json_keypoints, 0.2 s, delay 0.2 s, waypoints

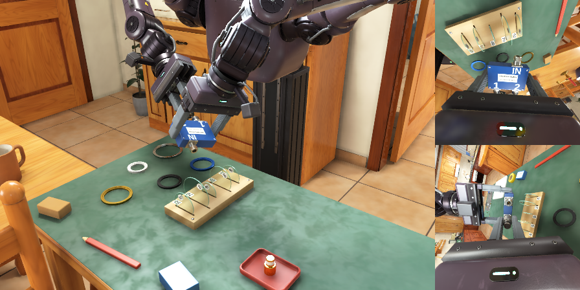R 494 155 175, 39 82 -42, 28 -54 -79, 19. L 531 210 153, 14 -51 -85, 91 -27 31, 80. Camera 1025 718 486, -66 -60 -46, -66 75 -3
{"right": {"points": [447.4, 57.1, 225.9, 488.2, 166.0, 190.5, 499.2, 144.9, 159.6]}, "left": {"points": [513.9, 271.2, 255.0, 576.6, 197.3, 168.5, 485.8, 223.7, 137.4]}}

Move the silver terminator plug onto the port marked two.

{"right": {"points": [480.1, 49.2, 236.1, 523.4, 153.0, 193.2, 529.1, 142.1, 177.3]}, "left": {"points": [515.1, 271.6, 255.6, 573.1, 198.9, 167.4, 491.3, 223.0, 139.5]}}
